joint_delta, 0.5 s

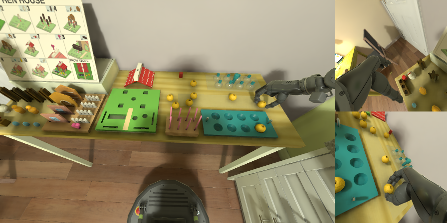R joints 102 79 -96 92 110 -54 -34, 511 -415 827, 0 0 -100, 77 64 0, 27, tips 15 26 124, 24 69 126, 7 68 125, -9 40 64, -21 39 57. L joints 121 84 -93 74 52 -95 68, 417 722 958, 0 0 -100, -8 -100 0, 96, tips 15 12 123, 21 -106 124, 4 -106 125, -13 -107 122, -28 -104 102. Torso joints 174. Base. Camera 160 2 1243, 58 2 -82, 2 -100 0

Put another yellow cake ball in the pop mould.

R534556534637445460617484t500504499i500497500m500498500r499501498l500500499 B500500500
